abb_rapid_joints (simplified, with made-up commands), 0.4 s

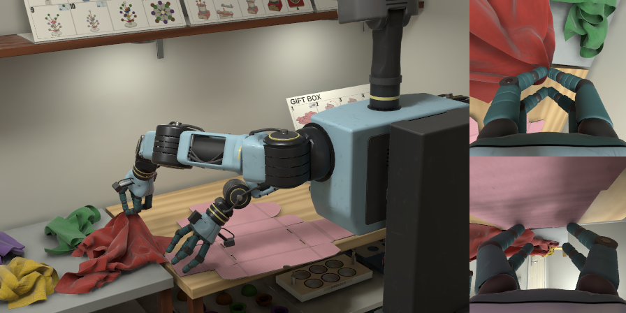R joints 67 -21 -105 45 -93 25 79, 454 302 29, 18 70 -69, -97 25 0, 62, tips 17 -42 131, 19 36 130, -19 32 131, -19 -32 131. L joints 89 31 -114 51 -95 48 42, 703 320 85, 47 12 -88, 85 20 48, 0, tips 16 6 129, 19 -8 130, -19 -5 128, -19 5 129. Torso joints 739. Base. Camera -972 952 827, 82 -47 -32, -51 -86 -3
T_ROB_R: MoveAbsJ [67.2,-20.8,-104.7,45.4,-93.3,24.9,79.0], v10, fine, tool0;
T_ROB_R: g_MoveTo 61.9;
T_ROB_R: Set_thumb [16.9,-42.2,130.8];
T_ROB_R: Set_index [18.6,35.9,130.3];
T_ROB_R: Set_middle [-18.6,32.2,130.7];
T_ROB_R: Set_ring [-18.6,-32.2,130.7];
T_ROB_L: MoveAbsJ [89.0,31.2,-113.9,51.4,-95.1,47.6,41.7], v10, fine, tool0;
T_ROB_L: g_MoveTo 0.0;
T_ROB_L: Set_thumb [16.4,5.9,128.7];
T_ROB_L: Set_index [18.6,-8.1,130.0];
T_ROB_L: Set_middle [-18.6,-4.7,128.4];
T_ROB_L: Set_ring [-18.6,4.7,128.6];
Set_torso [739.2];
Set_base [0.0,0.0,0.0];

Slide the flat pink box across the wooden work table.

T_ROB_R: MoveAbsJ [65.8,-21.4,-104.4,43.7,-92.2,25.1,76.5], v20, fine, tool0;
T_ROB_R: g_MoveTo 55.2;
T_ROB_R: Set_thumb [18.4,-37.0,131.4];
T_ROB_R: Set_index [18.6,35.1,130.9];
T_ROB_R: Set_middle [-18.6,35.4,131.3];
T_ROB_R: Set_ring [-18.6,-35.4,131.3];
T_ROB_L: MoveAbsJ [91.0,31.3,-113.0,51.3,-94.1,49.8,40.3], v50, fine, tool0;
T_ROB_L: Set_thumb [18.7,-15.0,114.6];
T_ROB_L: Set_index [18.6,28.6,102.6];
T_ROB_L: Set_middle [-18.6,26.7,104.4];
T_ROB_L: Set_ring [-18.6,-27.3,104.5];
Set_base [0.0,-0.1,0.0];
